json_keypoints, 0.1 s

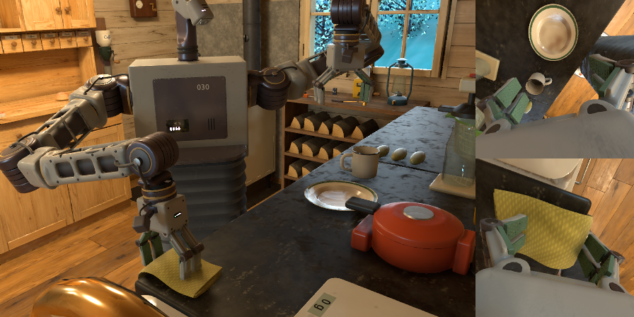R 600 -54 910, 7 7 -100, -69 -71 -10, 101. L 288 397 1153, 0 0 -100, 0 -100 0, 112. Camera 1309 7 1383, -94 10 -34, 12 99 -3
{"right": {"points": [592.0, -63.1, 1029.7, 642.3, -11.1, 916.3, 558.1, -97.9, 904.3]}, "left": {"points": [287.7, 397.5, 1273.1, 287.5, 331.2, 1153.2, 287.5, 463.2, 1153.0]}}

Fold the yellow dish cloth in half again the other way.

{"right": {"points": [577.8, -78.6, 1017.2, 636.2, -17.9, 912.7, 554.3, -102.3, 887.2]}, "left": {"points": [288.0, 397.6, 1273.0, 287.9, 331.5, 1153.1, 287.8, 463.5, 1153.0]}}
